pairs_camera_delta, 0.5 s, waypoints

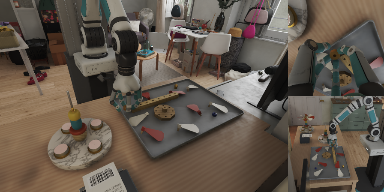R -67 40 624, -3 83 56, 87 -25 42, 69, tips 0 -36 147, 18 -6 147, 42 57 147, -12 16 147, -19 -7 147. Base. Camera 431, 3 -83 -56

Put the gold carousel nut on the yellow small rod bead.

position x=+0 y=-6 z=-5 rotation rx=+0.1 ry=+0.0 rz=+0.0 grip=-12 thumb thumb_x=+0 thumb_y=+8 thumb_z=+0 index index_x=-2 index_y=+1 index_z=-1 middle middle_x=-11 middle_y=-15 middle_z=+1 ring ring_x=+0 ring_y=+0 ring_z=+0 little little_x=+3 little_y=+3 little_z=-1 | base forward=+0 left=+0 turn_left=+0.0
